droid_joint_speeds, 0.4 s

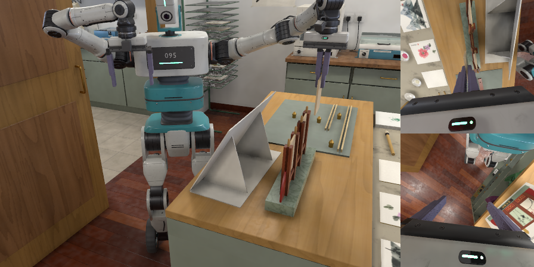R joints 131 38 -96 110 -53 97 -107, 346 -135 328, 0 0 -100, 0 100 0, 128. L joints 121 50 -99 45 -87 115 -34, 503 515 342, 0 0 -100, -48 -88 0, 5. Torso joints 393. Base. Camera 1552 88 663, -91 2 -42, 3 100 -3

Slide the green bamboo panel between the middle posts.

[0.00, -0.01, 0.00, 0.00, 0.00, 0.00, 0.00, 0.00, -0.08, -0.57, 0.06, -0.49, 0.05, 0.01, 0.09, 1.00, 0.000, 0.000, 0.000, 0.000]
